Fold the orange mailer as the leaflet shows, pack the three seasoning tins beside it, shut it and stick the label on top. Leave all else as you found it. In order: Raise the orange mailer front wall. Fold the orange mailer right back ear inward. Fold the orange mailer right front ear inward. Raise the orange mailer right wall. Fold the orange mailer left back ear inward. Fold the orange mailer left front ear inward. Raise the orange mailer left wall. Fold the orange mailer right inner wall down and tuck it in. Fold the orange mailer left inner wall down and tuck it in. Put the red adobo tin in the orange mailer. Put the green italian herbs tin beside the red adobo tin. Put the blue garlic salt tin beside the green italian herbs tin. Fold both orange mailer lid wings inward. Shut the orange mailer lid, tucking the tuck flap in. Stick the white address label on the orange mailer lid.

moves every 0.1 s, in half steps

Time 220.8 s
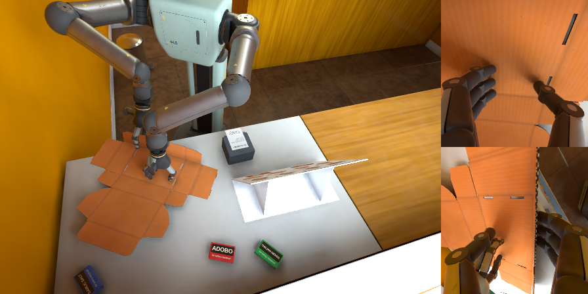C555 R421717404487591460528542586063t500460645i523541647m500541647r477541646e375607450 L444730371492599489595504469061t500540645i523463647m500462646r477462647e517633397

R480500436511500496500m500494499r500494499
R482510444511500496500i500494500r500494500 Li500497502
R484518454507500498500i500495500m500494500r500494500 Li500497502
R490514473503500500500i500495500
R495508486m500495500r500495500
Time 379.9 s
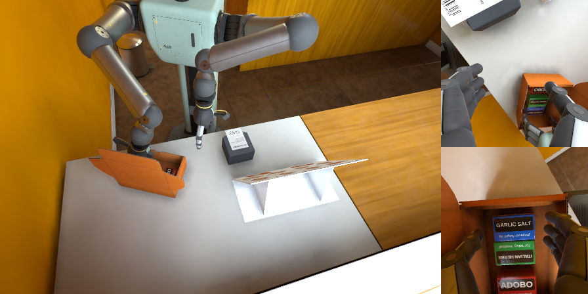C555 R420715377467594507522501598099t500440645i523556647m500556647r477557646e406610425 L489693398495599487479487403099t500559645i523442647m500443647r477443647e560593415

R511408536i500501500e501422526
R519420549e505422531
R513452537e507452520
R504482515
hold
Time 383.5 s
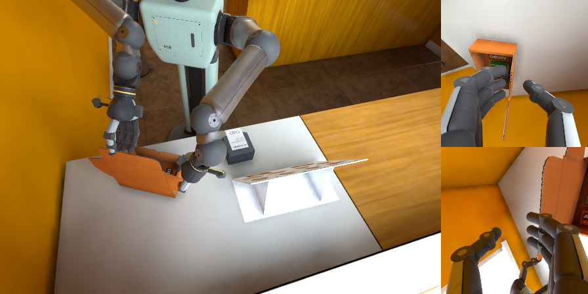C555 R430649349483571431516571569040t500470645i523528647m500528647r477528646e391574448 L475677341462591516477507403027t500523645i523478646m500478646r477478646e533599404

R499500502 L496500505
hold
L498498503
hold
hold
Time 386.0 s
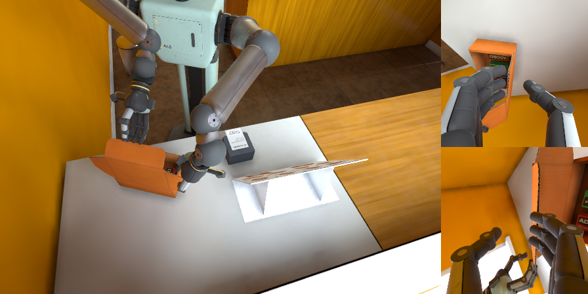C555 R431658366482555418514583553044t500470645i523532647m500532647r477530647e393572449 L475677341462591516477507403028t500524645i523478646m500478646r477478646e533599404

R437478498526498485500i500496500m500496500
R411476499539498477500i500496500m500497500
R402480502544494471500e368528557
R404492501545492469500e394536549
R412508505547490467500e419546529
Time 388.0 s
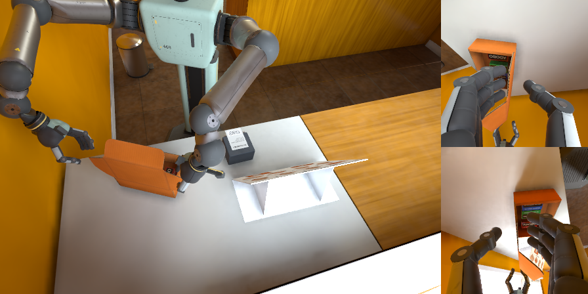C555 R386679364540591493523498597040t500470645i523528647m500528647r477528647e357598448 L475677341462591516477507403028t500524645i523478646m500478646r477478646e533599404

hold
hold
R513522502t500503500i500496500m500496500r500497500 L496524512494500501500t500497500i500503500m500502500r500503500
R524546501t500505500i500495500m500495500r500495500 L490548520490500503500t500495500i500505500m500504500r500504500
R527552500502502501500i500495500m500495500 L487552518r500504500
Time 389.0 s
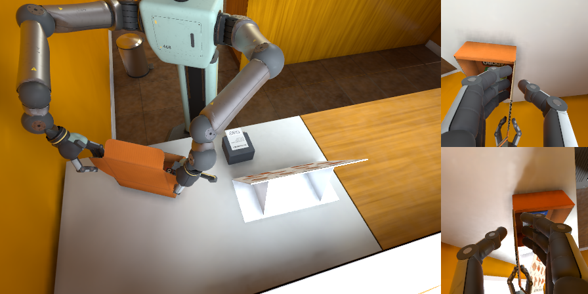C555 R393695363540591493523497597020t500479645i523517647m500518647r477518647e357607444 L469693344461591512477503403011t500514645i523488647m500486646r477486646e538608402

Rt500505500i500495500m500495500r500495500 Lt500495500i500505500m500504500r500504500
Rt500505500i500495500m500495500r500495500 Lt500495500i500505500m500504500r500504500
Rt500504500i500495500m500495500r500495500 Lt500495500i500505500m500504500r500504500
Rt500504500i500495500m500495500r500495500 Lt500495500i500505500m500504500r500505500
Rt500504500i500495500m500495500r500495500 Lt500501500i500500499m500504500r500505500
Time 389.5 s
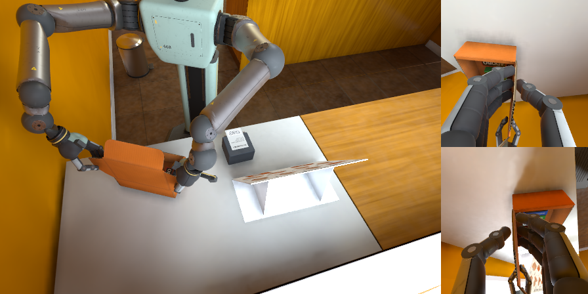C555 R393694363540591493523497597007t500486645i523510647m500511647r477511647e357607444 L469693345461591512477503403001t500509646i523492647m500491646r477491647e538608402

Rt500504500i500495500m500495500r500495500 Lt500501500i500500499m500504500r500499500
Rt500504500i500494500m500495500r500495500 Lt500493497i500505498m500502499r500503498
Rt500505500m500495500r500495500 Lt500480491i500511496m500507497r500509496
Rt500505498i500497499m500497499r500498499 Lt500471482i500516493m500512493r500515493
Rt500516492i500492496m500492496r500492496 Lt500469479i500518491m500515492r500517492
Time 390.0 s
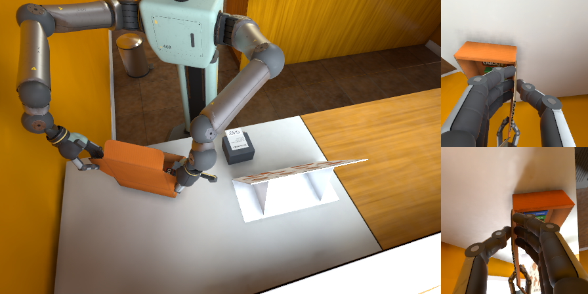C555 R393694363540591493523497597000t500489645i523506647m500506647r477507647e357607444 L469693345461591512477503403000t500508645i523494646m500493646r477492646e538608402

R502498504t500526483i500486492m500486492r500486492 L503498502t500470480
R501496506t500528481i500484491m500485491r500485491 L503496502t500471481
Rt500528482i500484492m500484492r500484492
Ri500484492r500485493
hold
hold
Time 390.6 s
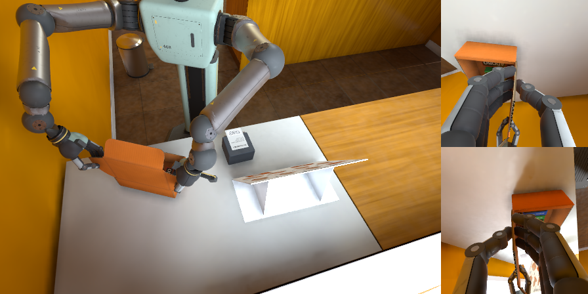C555 R394694363540591493523497597000t500491644i523505646m500505646r477505646e356607445 L469693345461591512477503403000t500507644i523494646m500493646r477492646e538608402

R503498512497520500500 L506498512497480500500
R506498522494542501500 L508498523496458499500
R510496530494550501500 L507498530494450501500e568508516
R511494528494550501500 L503498530494450501500
R512498524494550501500 L500498527494448501500
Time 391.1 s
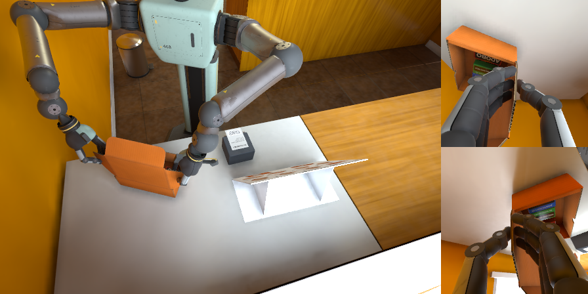C555 R396694368533591475558501582000t500491644i523504646m500505646r477506646e346609454 L470693350460591493515499401000t500507644i523494646m500493646r477492646e553609405

R515500521496550499500r500483491 L498500526496448502500
R516500519496550499500e486504515 L497500525496450502500
R519498519494552501500e494498508 L494500525495450504500
R521498518494552498500e501500498 L491500526495450504500
R523500517494550498500 L489502524495450504500
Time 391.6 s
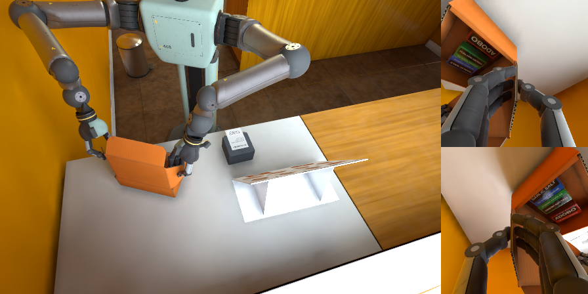C555 R400695373518589459589503546000t500491644i523504646m500505646r477506646e341611459 L468693356465589471558496419000t500507644i523494646m500493646r477492646e559611407

R521500515494550498500 L486502522496450505500
R522500511494550498500 L485502521496450505500
R523500509495550496500 L483502520496450505500
R524500508494550495500 L483502520496450505500e445490484
R525500506492550497500e548488456 L481502519496450505500e436488482
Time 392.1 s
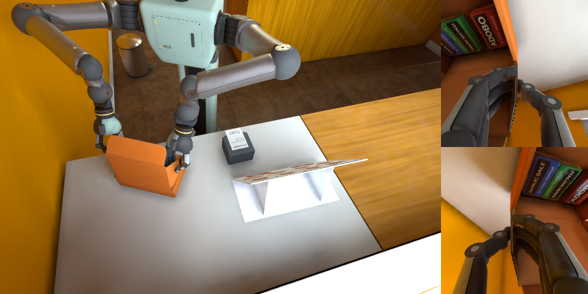C555 R405696375499587450600502502000t500491644i523504646m500505646r477506646e347610452 L464694360479587455589498454000t500508644i523494646m500493646r477492646e551610404

R524500505494550495500e557486450 L479500515496450505500e430490483
R523500502494550495500e561488451 L479500512495450506500e425494484
R525502503491548496500e567482453 L479504515492454507500e420484491
R518512516479530502500e555480466 L490512520481470509500e440480498
R510522527466510509500e536496475 L501522528466490509500e460496497
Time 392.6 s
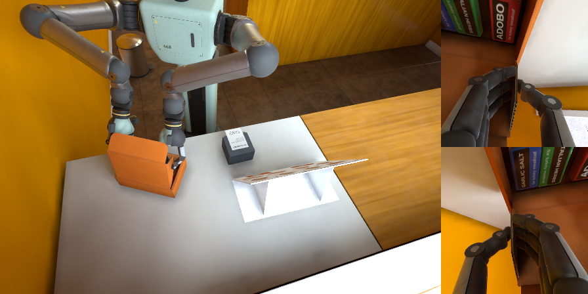C555 R410698376481580443594497466000t500491644i523504646m500505646r477506646e362605441 L461696364491580441599503488000t500508644i523494646m500493646r477492646e534606402

R506528532459498512500e532516474 L508528533457502508500
R505530531460494513500e539524467 L510530530458506506500
R503530527465490514500e556520462 L509530524462510504500
R499524522471488516500e565512463 L509526519468514499500e448522494
R499514514483490510500e544506478 L506516512480510497500e461510499
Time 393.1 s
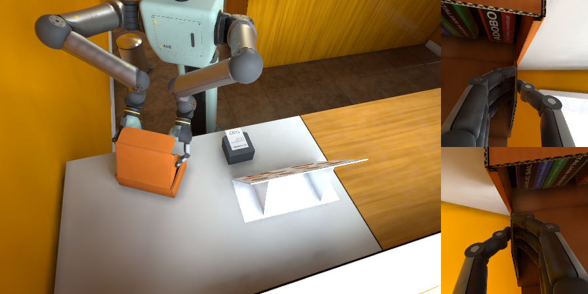C555 R410704383480556419597499475000t500491644i523504646m500505646r477505646e374609433 L463703370482556419598502479000t500508644i523494646m500493646r477493646e523611400

Re516504492
R500498503499500502500
hold
hold
L502498501500502497500t500478487i500514493m500511495r500513494
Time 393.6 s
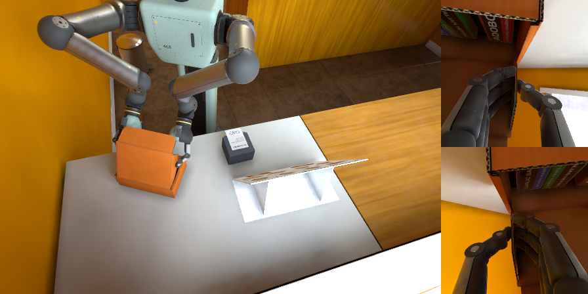C555 R410704383480555419597499476000t500491644i523504646m500505646r477505646e376609432 L463703370481555418598502478000t500508644i523494646m500493646r477493646e520611400

L500498503t500492496i500505498m500504498r500504498
L502500507t500501500i500499500m500499500r500499500e492494501
L504502515504500498500e489486504
L513500542524502495500i500499500m500499500r500499500e531470508
L521498565542504491500t500500499i500499500m500499500r500499500
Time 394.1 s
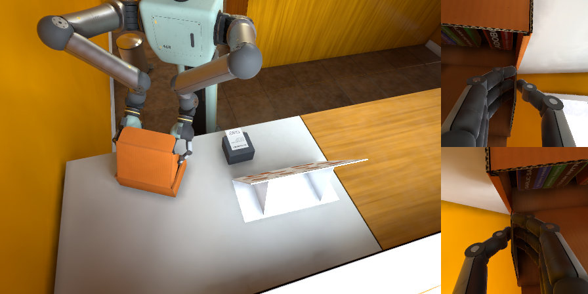C555 R410704383480555419597499476000t500491644i523504646m500505646r477506646e376609432 L465703376482564425597501477001t500511645i523493646m500492646r477491647e522607401

L521494563542504494500t500502499i500497500m500497500r500497500
R500500503 L516496549534504495500t500506499i500492500m500493500r500493500
L514496528524504498500t500510500i500489500m500489500r500490500
L519494511517504500500t500512500i500488500m500487500r500489500
L541488498519506504500t500513500i500488500m500487500r500488500
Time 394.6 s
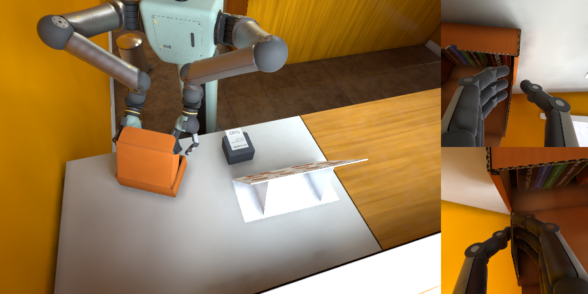C555 R410704383480555419597499476000t500491644i523504646m500505646r477506646e376609432 L470703385481581445596505474023t500520644i523481646m500480646r477480646e540603404

L564480488526508509500t500511500i500489500m500489501r500490500e659512548
L580474479530510513500m500494500
L581470478532512514500m500498500
L557470483528510513500
L529468484522506511500
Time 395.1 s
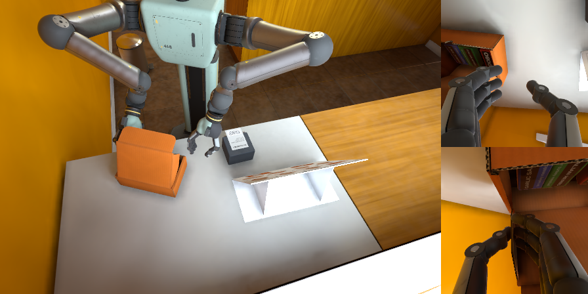C555 R411704383480555419597499476000t500491644i523504646m500505646r477506646e376609432 L488696380467589469592523469039t500529645i523472646m500472646r477472646e579609420

L504464485520504507500
L486454485520504507500
L463428480527504510500
L442406474536506515500e447460474
L423406476539504514500e427458464
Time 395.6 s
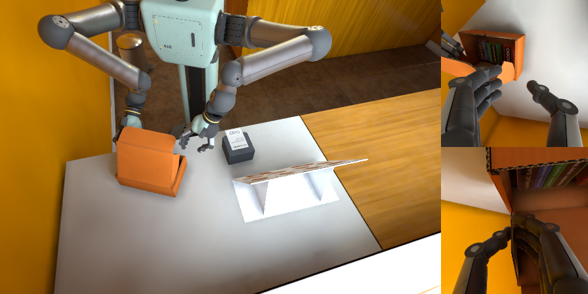C555 R410704383480555419597499476000t500491644i523504646m500505646r477506646e376609432 L479678375457590495588540473039t500529645i523472646m500472646r477472646e576604420

L413422480538500513500e417468458
L403454493534494508500
L396478500531492505500
L392492505528490503500
L395496507525488503500
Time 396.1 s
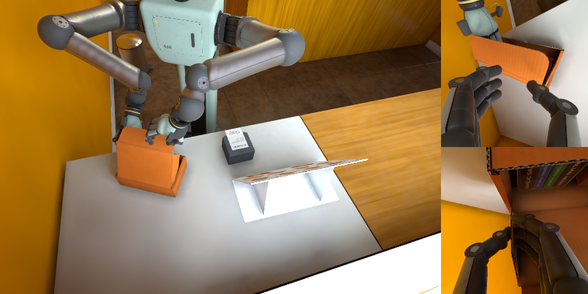C555 R410704383480555419597499476000t500491644i523504646m500505646r477506646e376609432 L452669373452586518586550493039t500529645i523472646m500472646r477472646e552600408

L418500507519490501500
L446504505513494502500
L469508505506496502500
L485516504504498501500e482504494
L493524502e489510494
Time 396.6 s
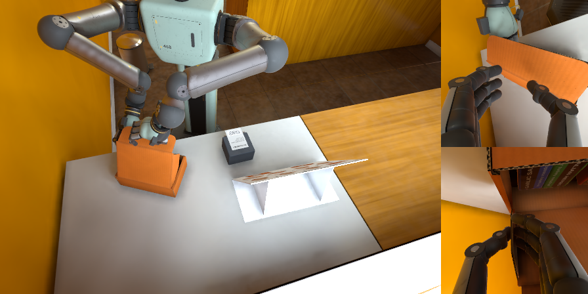C555 R410704383480555419597499476000t500491644i523504646m500505646r477506646e376609432 L441672374450583524586551502039t500529645i523472646m500472646r477472646e540603404

L497532500e496520492
L499524502e498518493
Le497506498
hold
L500500503
Rt500521488i500489495m500487494r500487494 Lt500501501
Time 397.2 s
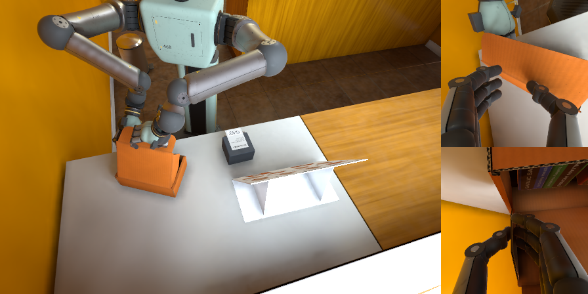C555 R410704383480555419597499476000t500491644i523504646m500505646r477506646e376609432 L440676374450583524586551502038t500529644i523472646m500472646r477472646e540606403

R500498503t500507496i500496498m500496498r500495498 Lt500502501
R501500506499500502500t500499500i500501500m500501500r500501500
R503500510e512500494
R504502518503500500500i500501500m500501500r500501500e508486499
R508500543522498494500t500500499i500501500m500501500e471470523
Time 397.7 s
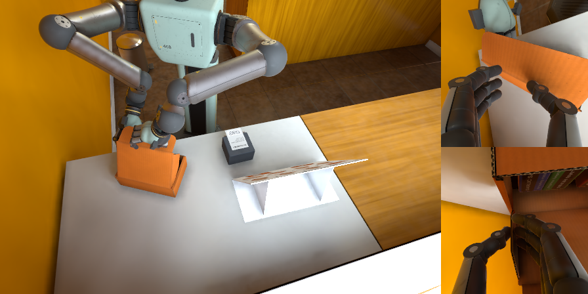C555 R411705385481557420597500476001t500488644i523505646m500507646r477508646e378608432 L440676374450583524586551502039t500529645i523472646m500472646r477472646e540606403

R512498571542496487500t500498500i500503500m500503500r500502500e428458551
R515492584550494482500t500493500i500509501m500509500r500508500e410460565 Lt500503500
R517490587553494482500t500489500i500513500m500512500r500512499 L500500507t500503500
R517488587553494479500t500487500i500515500m500514500r500513500 L504510518t500503501
R519484589552494476500t500487500i500514500m500513500r500513500 L509522532
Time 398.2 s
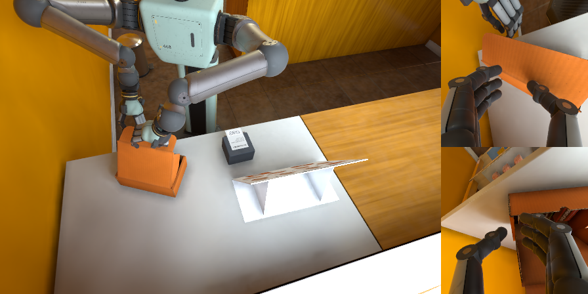C555 R415704409496589454598494479025t500477644i523519646m500520646r477520646e359599446 L441677376450583524586551501039t500529645i523472646m500472646r477472646e541606403

R519484591551494475500t500490501i500511501m500510501r500509501e432496564 L511530538
R516484586548494476500t500494500m500506500e448500556 L510532537
R510490554531498485500t500498500i500503500e469504532 L509532534
R506496519514500495500 L509534532
Rr500501500 L510538530
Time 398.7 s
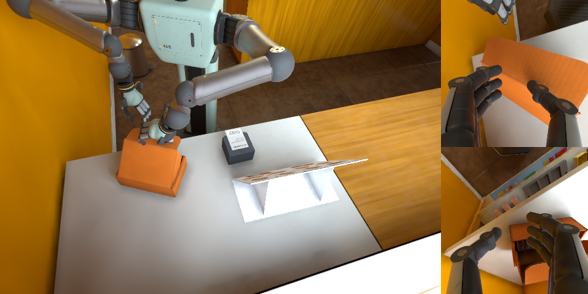C555 R418701423509598480597487479039t500470645i523527647m500528646r477527647e348598457 L443686386450583524586551502039t500529645i523472646m500472646r477472646e547611403

L508528523
L502486504
R503498502501500498500 L495444479t500503500
R516498499508500499500 L497442458501500506500e488474503
R532498494516500499500 L500466443502498511500e490492500
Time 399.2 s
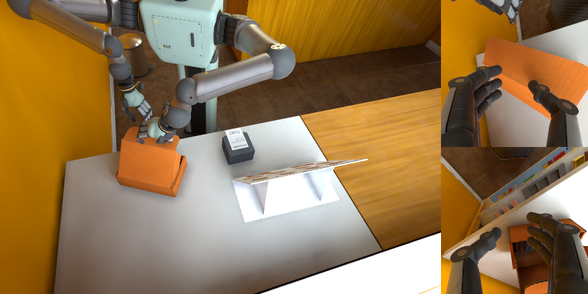C555 R420701423510598484597487479040t500470645i523528647m500528646r477528647e349598456 L443679381448582524584553502042t500532645i523472646m500472646r477472646e547610403

R542498491520500500500 L502496437503498512500t500499499
R544496491521500498500 L501518441503500510500
R543496492520500497500 L496538452501500506500
R540496493520500497500 L490546460t500499500
R540496493521500498500 L492540474
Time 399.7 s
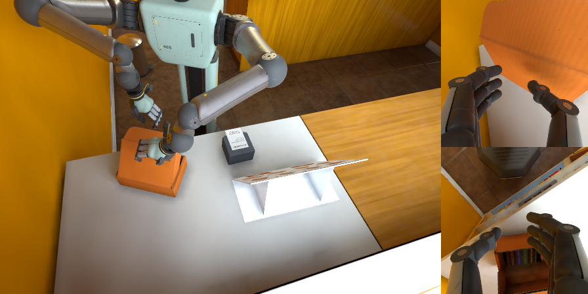C555 R432701420511599504597490476040t500470645i523528647m500528646r477528647e360598446 L442687366443578526581558503040t500530645i523472646m500472646r477472646e542615401

R542496494521500498500 L495528486
R542498494520500497500 L501526498
R543498492520500497500e545506469 L502532507
R542498491520500497500 L504532515
R538498493520498497500 L505526521
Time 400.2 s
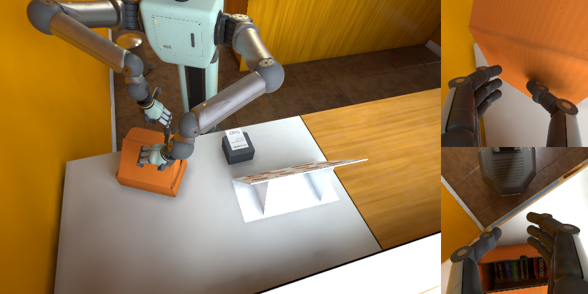C555 R443700418513597523597493475040t500470645i523528647m500528646r477528647e372599438 L442695367443578525581558503038t500528644i523472646m500472646r477472646e541619400

R524498498 L504518518
R507498500503500500500 Lt500502501
Lt500503501
Lt500504501
Lt500504501
R500498503 Lt500505501
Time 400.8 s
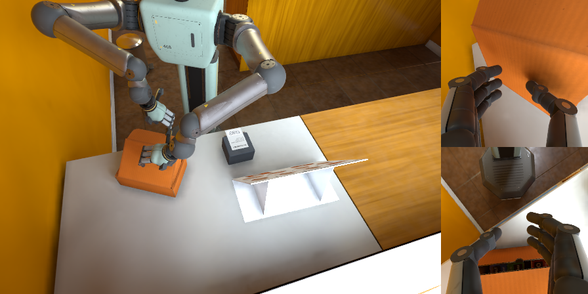C555 R445700418513596526597493475040t500470645i523528647m500528646r477528647e375601436 L442697368443578525581558503037t500528644i523472646m500472646r477472646e542620400

R497500490 L498502506
R492502467 L498504506
R491512458494500501500 L499506504t500505501
R493526470488500503500
R495534479482500504500 L499502504t500505501
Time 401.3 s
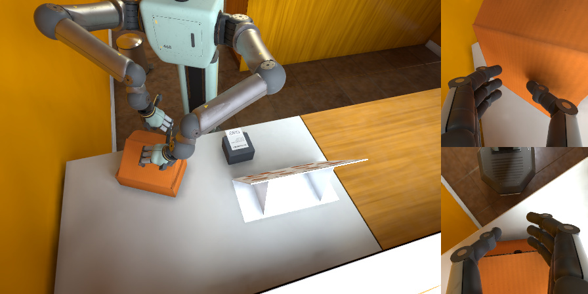C555 R444703411512597522597493476040t500470645i523528647m500528646r477528647e377602434 L442697368443578525581559503038t500528644i523472646m500472646r477472646e542621400

R496534475479502505500 Lt500506502
R495530469482502504500
R496524465482502504500e513504492
R497516460482502504500e515500494
R497508458483502503500e514500495
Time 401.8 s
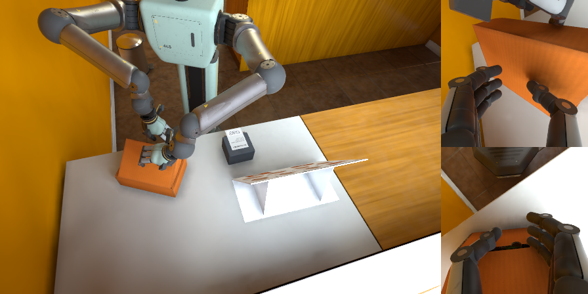C555 R443711402508599506597494477040t500470645i523528647m500528646r477527647e380604432 L442697368443578525581559503039t500529645i523472646m500472646r477472646e542620400

R497502468486500502500 L501508508
R499494484486500502500r500502499 L502512511t500506501
R500492497489502502500 L502518514
R499492502489502502500 L502518514t500507501
R499496502482500504500 L502518514
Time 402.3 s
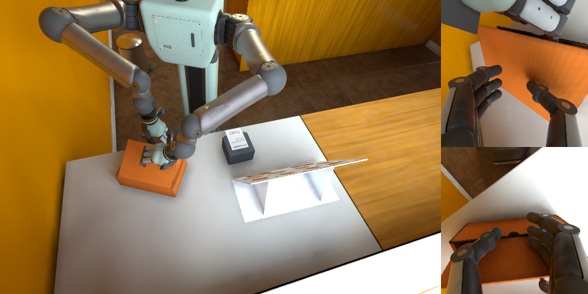C555 R442712398506600496597493477040t500470645i523528647m500528646r477529646e381603433 L442699370443578525581559503039t500529645i523472646m500472646r477472646e543622400

R500502503471500506500 L502518514
R502506504462502507500 L502518514
R501508506460502510500 L502518514
R500506503467500508500r500499500 L502516514
Lt500508501
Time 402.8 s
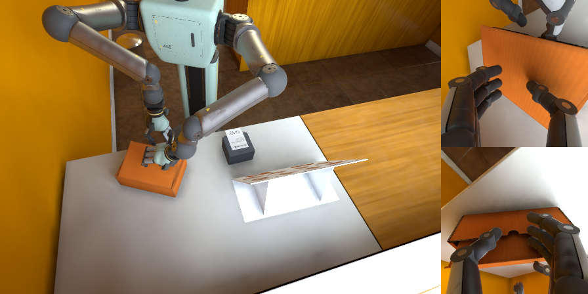C555 R443714399499594467598494480040t500470645i523528647m500528646r477529646e384602432 L443703372442578525581559503038t500528645i523472646m500472646r477472646e544624400

Rr500499501
hold
Lt500509501
R496494502497500500500 L500508507t500510501
R492486521496488505500 L500516510t500510502
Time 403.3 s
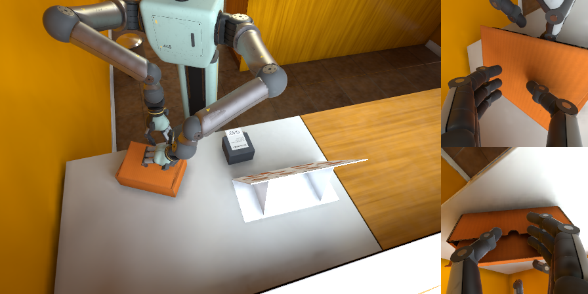C555 R442714399499594465598494481040t500470645i523528647m500528646r477529647e384602432 L443703372443578525581559503038t500528644i523472646m500472646r477472646e544624400

R486478542496476512500e495470514 L502526511e496508495
R484474555495470514500e498464516 L502526511
R484474555496472512500e497468518 L503522510
R488484536498482509500 L504524508t500505501
L501522506t500504500
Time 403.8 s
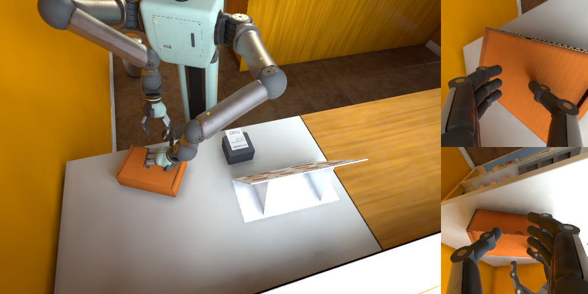C555 R439708410498592462600503503040t500470645i523528647m500528646r477528647e384594435 L443708373443578525581559503041t500531645i523472646m500472646r477472646e544626400

L499522504t500506501
Lt500507502
hold
Lt500510503
Lt500511503
hold
Lt500512503
R496500499
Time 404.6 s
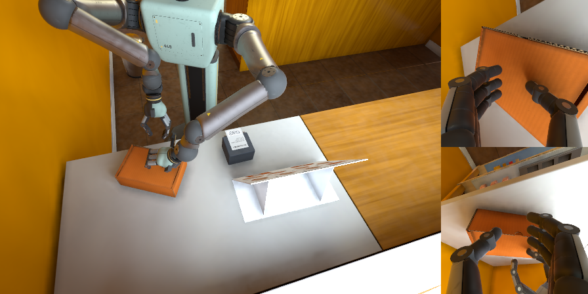C555 R439708410498593462600504503040t500470645i523528647m500528646r477528647e384594435 L444709373443579525582558503037t500527644i523472646m500472646r477472646e544626400

hold
Lt500513503
R497498500 Lt500513503
Lt500513504
R487494500500488503500t500496500i500504500m500504500r500504499 L498506506492508501500t500502502i500503500m500502500r500503500
R468488499504470508500t500493500i500508500m500507500r500507499 L505490506474524501500t500498501i500504500m500504500r500505500
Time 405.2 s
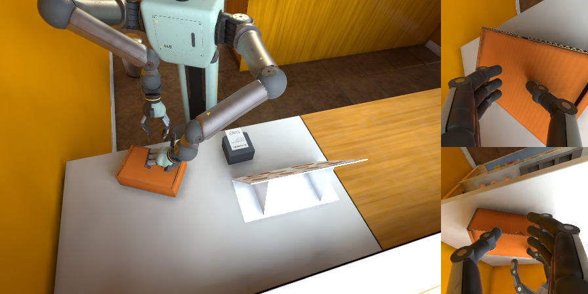C555 R438708410498593462600505507041t500470645i523528647m500529646r477529647e382594436 L444709374444579524582558500037t500527644i523472646m500473646r477472646e544626400

R454482498508456513500t500491500i500510500m500509500r500510500 L514476505463536500500t500497500i500504500
R450478500508452513500m500507500r500507500 L516464505460540497500t500497500i500504500m500504500r500504500
R454478501506452515500e446484540 L518464506458540493500t500496499i500501500m500501500r500501500
R456478499506452515500e454484538 L516472505458538489500t500487496i500506499m500505499r500506499
R454478498508452516500e455488537 L516480502458536486500t500499500i500501500m500501500r500501500
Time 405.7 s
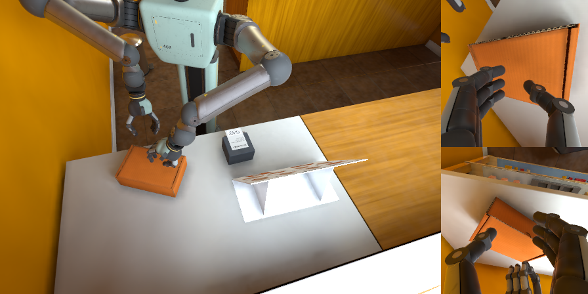C555 R425703409502595469586515548058t500461644i523538647m500537646r477538646e366590446 L449702374454588511575545452027t500522644i523477646m500477646r477478646e545613402

R452480497508452516500e459492535 L514486501456534482500t500494498i500504499m500503499r500504499
R452482497508452516500e465490534 L514490501455532479500t500505502i500499501m500499501r500498501
R454480498506452515500e472490531 L513492502458530479500
R454478498506452515500e469500529 L513494502457530478500m500499501
R455480497508452516500e466512522 L514496501457530478500r500499500
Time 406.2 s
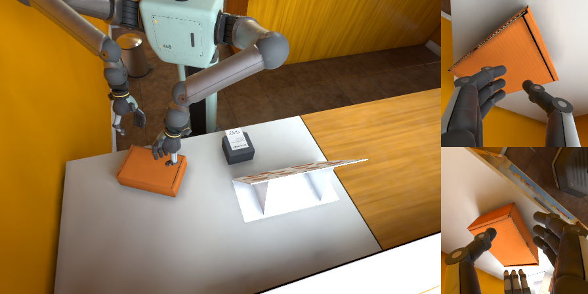C555 R413698408501597476554520582058t500461644i523538647m500537646r477538646e356588456 L453700373471594485560506420027t500523645i523478647m500478646r477478647e539600405

R464484498506462512500 L514498501457530478500
L514500501457528478500
L514500501455528477500e467490501
L514500501455528477500e465498497
R502498501 L514502501455528477500
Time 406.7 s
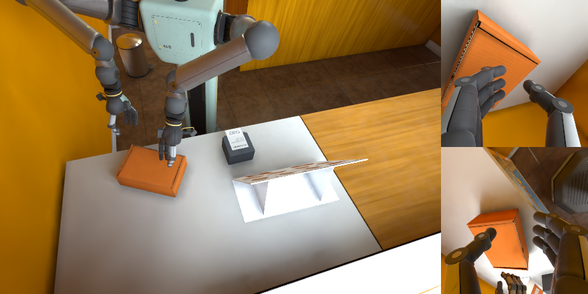C555 R408696408500598479538519590058t500461644i523538647m500537646r477538646e353589458 L457700372482587454533461414028t500523645i523478647m500478647r477478647e531594406

L516502499455528477500
L516502499455528477500e464518491
L516502502457528478500e468532486
L517504500457528478500e467544483
L517502497455526477500e459542485
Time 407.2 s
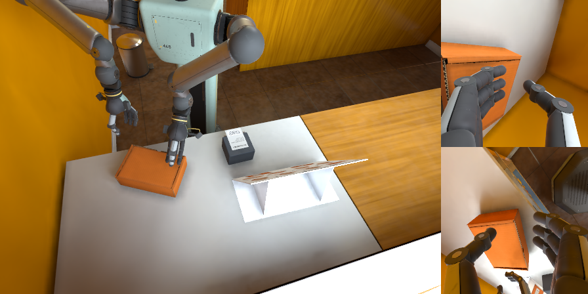C555 R408696408500598479538519590058t500461644i523538647m500537646r477538646e353589458 L461701371482565426499425434028t500523645i523478647m500478647r477478647e521598404

L513502500464522481500e456530492
L506500502
L502500504496502499500
hold
hold
